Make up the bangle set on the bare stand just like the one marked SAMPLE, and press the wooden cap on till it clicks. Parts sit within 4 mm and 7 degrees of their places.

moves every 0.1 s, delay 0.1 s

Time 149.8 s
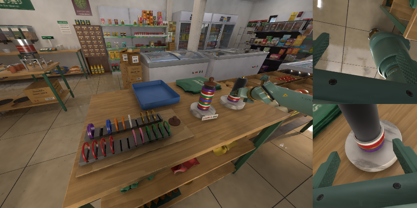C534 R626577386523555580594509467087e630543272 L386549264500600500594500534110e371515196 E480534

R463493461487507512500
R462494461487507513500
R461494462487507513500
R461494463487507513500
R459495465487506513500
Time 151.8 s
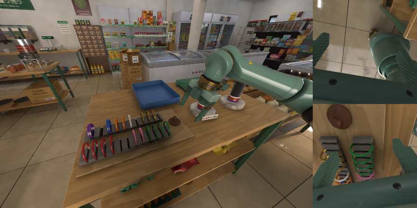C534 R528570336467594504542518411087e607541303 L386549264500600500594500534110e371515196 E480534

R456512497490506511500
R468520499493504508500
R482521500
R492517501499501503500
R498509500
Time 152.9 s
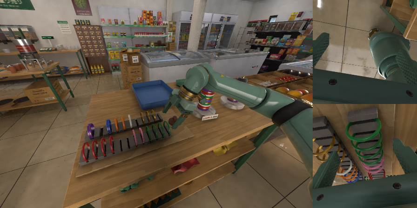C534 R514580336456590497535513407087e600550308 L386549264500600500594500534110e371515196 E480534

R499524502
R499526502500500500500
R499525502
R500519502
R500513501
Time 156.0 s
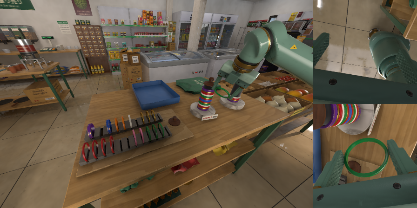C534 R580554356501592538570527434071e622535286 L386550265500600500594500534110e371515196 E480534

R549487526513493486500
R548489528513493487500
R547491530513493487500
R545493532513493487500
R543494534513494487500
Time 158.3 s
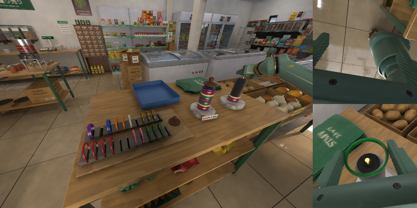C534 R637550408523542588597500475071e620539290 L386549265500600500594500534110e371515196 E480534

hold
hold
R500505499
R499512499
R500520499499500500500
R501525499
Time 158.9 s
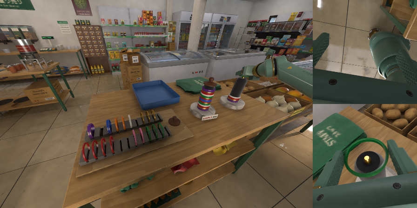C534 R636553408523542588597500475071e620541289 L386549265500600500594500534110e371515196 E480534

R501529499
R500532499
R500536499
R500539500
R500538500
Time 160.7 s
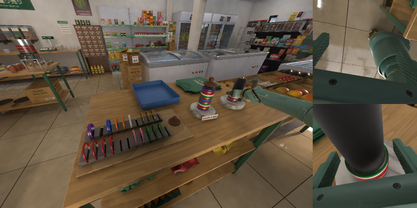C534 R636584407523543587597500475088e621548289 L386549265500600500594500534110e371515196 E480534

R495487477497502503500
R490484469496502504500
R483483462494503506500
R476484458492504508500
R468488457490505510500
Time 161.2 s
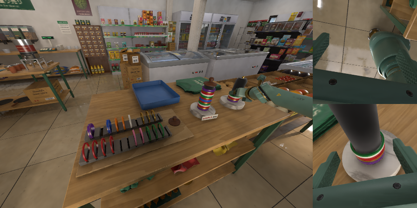C534 R630577393524551583595505470088e629544275 L386549265500600500594500534110e371515196 E480534

R464493458489506511500
R462495459488507512500
R460495460487507513500
R458496461486507513500
R457496462487507513500
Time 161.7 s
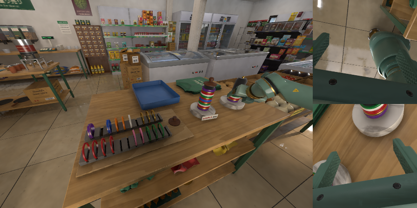C534 R611574371520570568589517457088e631542270 L386549265500600500594500534110e371515197 E480534

R457496464487507513500
R456496465487507513500
R454496467487507513500
R453496469487506513500
R453497471486506512500
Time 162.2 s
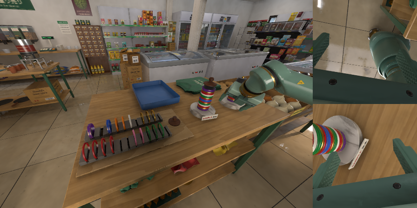C534 R587572353509587549577525441088e629541275 L386549265500600500594500534110e371515196 E480534

R451497472486507512500e488497524 Le500501500
R449497475487507513500
R448497478487507513500
R447499481487507513500
R445499484487507513500
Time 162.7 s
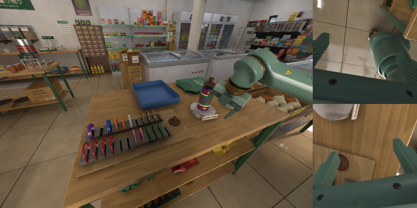C534 R561571340493596528562526426088e621540289 L386549265500600500594500534110e371515197 E480534

R443499487487507513500
R442499490487506513500e472501530
R441499492488506513500
R441499493488507513500
R441500493487507513500
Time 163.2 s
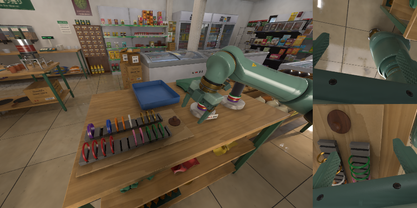C534 R531570334473596509547521414088e606541304 L386549265500600500594500534110e371515196 E480534

R443503493488507513500
R454512496491505511500
R468520499493504508500
R482521500496502505500
R492517501
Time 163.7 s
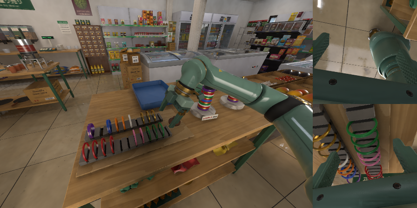C534 R507576333457590496535513407088e594550311 L386549265500600500594500534110e371515196 E480534

R498509500
R499503500
hold
hold
R500504500
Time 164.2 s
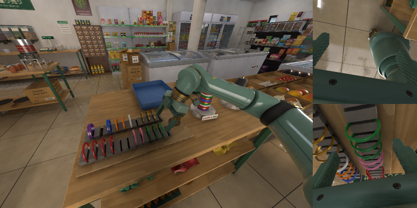C534 R506580333456590496535513407088e594552311 L386549265500600500594500534110e371515196 E480534

R500509500
R501517501
R500523502
R500525503
R499524503
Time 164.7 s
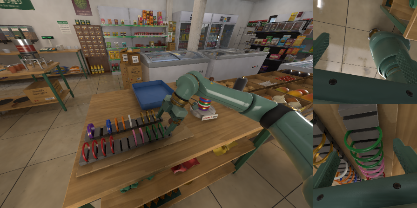C534 R506588334456590496535513407088e595556310 L386549265500600500594500534110e371515196 E480534

R500519502
R500512501
R500506500
hold
hold
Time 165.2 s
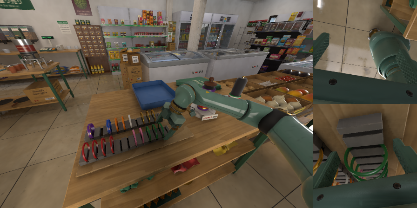C534 R506596335456590496535513407088e595559309 L386549265500600500594500534110e371515196 E480534

R500499500500501500476
hold
hold
hold
R501498499
R501493499
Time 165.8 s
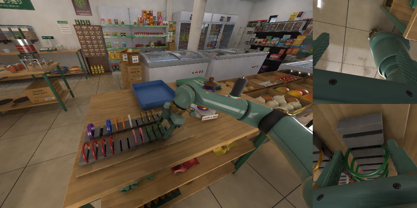C534 R506595335456590496535513407071e595559309 L386549265500600500594500534110e371515196 E480534

R500486500500500500490
R500475498
R503465497
R510458497502499498500
R520456498504497496500
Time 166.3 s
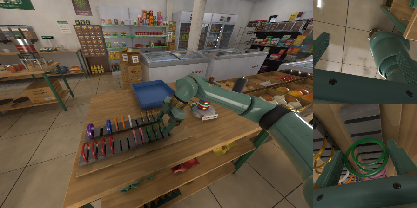C534 R507583334457590497535513407071e595552310 L386549265500600500594500534110e371515196 E480534

R533464504506496493500
R545474511509495491500
R551482514510494489500
R552484515511494488500
R552484516511494488500
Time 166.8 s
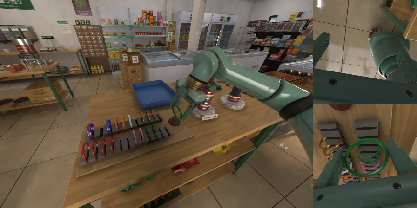C534 R528568338470595507545521413071e605540304 L386549265500600500594500534110e371515196 E480534

R553484516511494488500
R554484516511494488500
R553484516511494488500
R553484517511494487500
R553484517512494487500
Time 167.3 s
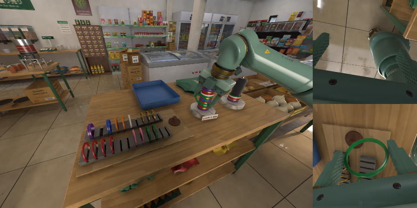C534 R555559346488596524559526424071e616535294 L386549265500600500594500534110e371515196 E480534

R553485518512493487500
R553485520512493488500
R552486523512494487500
R551487524512494487500
R550489526512493487500
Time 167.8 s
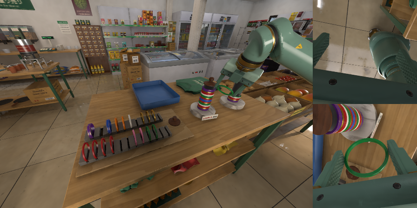C534 R583551357505590543574526438071e623536285 L386549265500600500594500534110e371515196 E480534

R549490528512494487500
R547491530513494487500
R545493532513493488500
R544495534513493487500
R542497535513494487500
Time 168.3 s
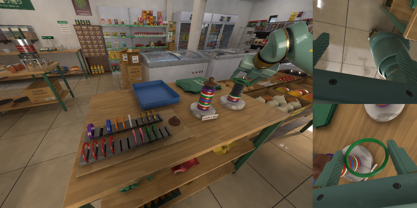C534 R607547373516576563586520453071e626538281 L386549265500600500594500534110e371515196 E480534

R540499538513493487500
R539500540513493488500
R536502542513493488500
R532504542513494488500e495500510
R527505539511494489500e493498511
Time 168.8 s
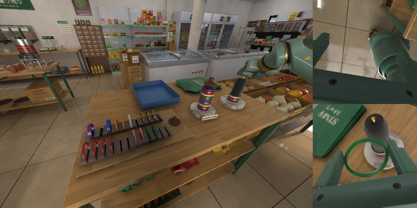C534 R628547394522556580594509467071e624539284 L386549265500600500594500534110e371515196 E480534

R522504533510495491500
R516504524507497493500
R510504516505498495500
R505501508
hold
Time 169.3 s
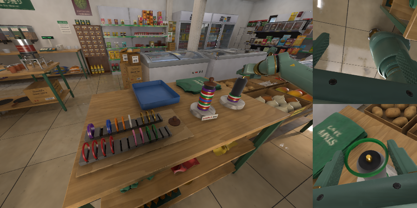C534 R636549408523543587597501474071e620539289 L386549265500600500594500534110e371515196 E480534

hold
hold
R500506500
R500512500
R501519500
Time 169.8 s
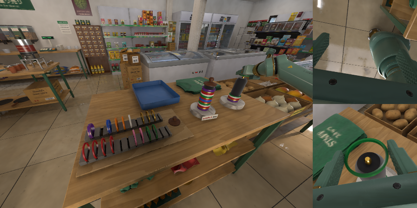C534 R637552408523542588597500474071e620540289 L386549265500600500594500534110e371515196 E480534

R501524500
R500528499
R500531499
R500535499
R500538500
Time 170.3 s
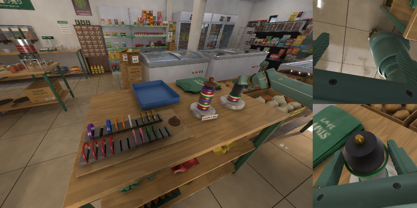C534 R637568408523542588597500474071e621544288 L386549265500600500594500534110e371515197 E480534

R500537500
R500533499
R500524499499500500500
R500516499499500500517
R499507499
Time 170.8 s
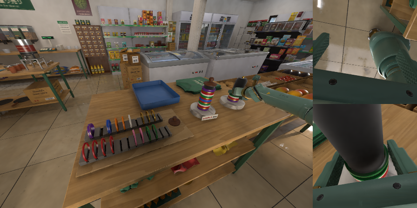C534 R637583409523543587597500474082e620548290 L386549265500600500594500534110e371515196 E480534

hold
hold
hold
hold
R499496494500500501500
R497493488499500501500
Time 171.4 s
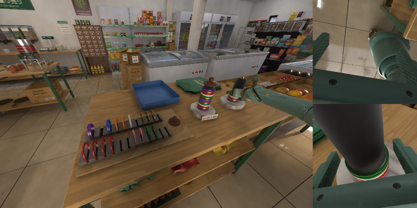C534 R636583408523543587597500474088e621548289 L386550265500600500594500534110e371515196 E480534

R495487478498501502500
R490484470497502503500
R483484463495503505500
R476485459493504508500
R470489458491505510500
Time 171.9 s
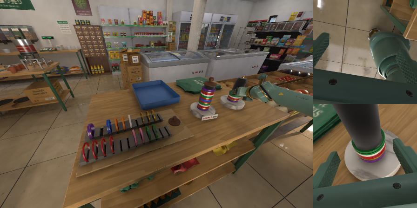C534 R629576391523551583595506470088e629544275 L386549265500600500594500534110e371515197 E480534

R465493459489505510500
R462496461488506511500
R460496462488506511500
R459496462488506511500
R459497463488506512500
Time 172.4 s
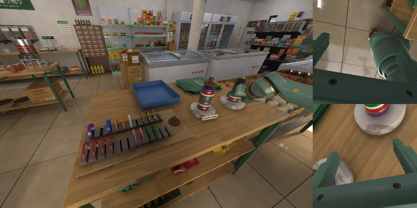C534 R609573370520570569589517457088e631542269 L386550265500600500594500534110e371515197 E480534

R457497465488506512500
R454497467487507512500
R452497469487507512500
R451498472487507512500
R451498475487506512500
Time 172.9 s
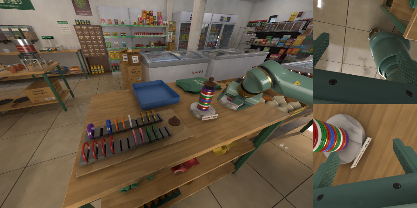C534 R585571353510586551578525442088e628542276 L386550265500600500594500534110e371515197 E480534

R449497479487506513500e485496528
R448497483487507513500e481494531
R447498487488507512500e477495533
R445499491488506512500e475498533
R445498496488506512500e473498532
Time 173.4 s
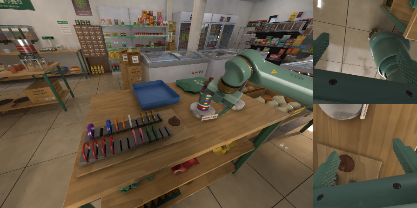C534 R557571345495595531564527428088e618540292 L386550265500600500594500534110e371515196 E480534

R445498501487507513500
R445499506488506512500
R445500510489506512500
R446500513490506512500
R445499514490506512500
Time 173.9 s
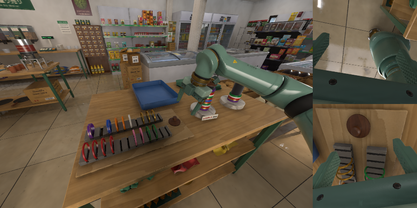C534 R528570349476596511549522416088e599541309 L386549265500600500594500534110e371515196 E480534

R446499514490506511500
R447501514490506511500
R449504514490506511500
R459513512493505509500
R472521510496503507500
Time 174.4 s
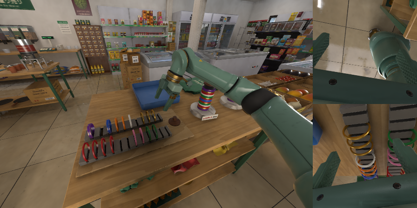C534 R501572357460591497537513408088e578546318 L386549265500600500594500534110e371515196 E480534

R485521507498502504500
R495516504
R499509501
hold
hold
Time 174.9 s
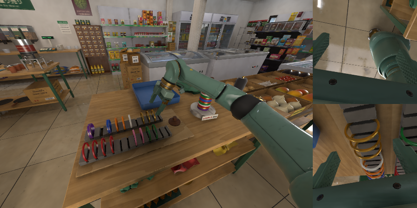C534 R497579359457590496535513407088e575551318 L386549265500600500594500534110e371515196 E480534

hold
hold
hold
R501499500
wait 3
R500504500
R500510500
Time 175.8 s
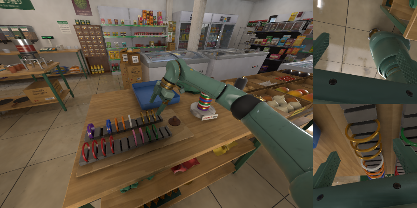C534 R497580359456590496535513407088e575551318 L386549265500600500594500534110e371515196 E480534

R499517501
R499522502
R499525502
R499524502
R500519502
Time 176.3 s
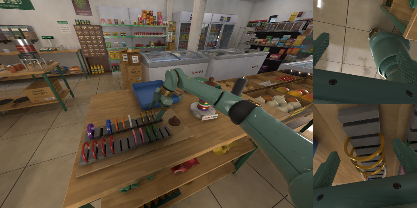C534 R497592360457590496535513407088e575557317 L386549265500600500594500534110e371515196 E480534

R500513501
R500506500
hold
hold
R500499500500500500476
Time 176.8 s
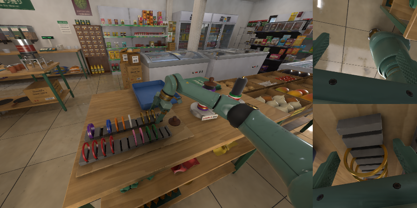C534 R497595361457590496535513407088e574559317 L386549265500600500594500534110e371515196 E480534

hold
hold
hold
R500498499
R500493499
R501485499500500500490
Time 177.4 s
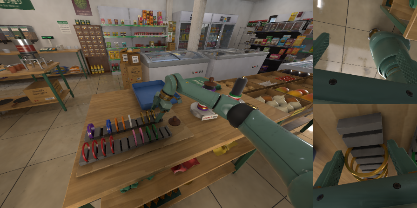C534 R497593361457590496535513407071e574558317 L386549265500600500594500534110e371515196 E480534

R501473498
R503463496
R510455494502499498500
R519452494504498496500
R532456496506496494500
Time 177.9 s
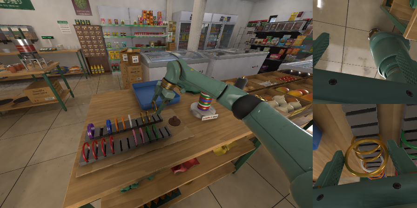C534 R501574359459591499536515408071e577547318 L386549265500600500594500534110e371515196 E480534

R542464498508494491500
R548468500509494489500
R550469501510494489500
R550469501511494489500
R550469501511494488500
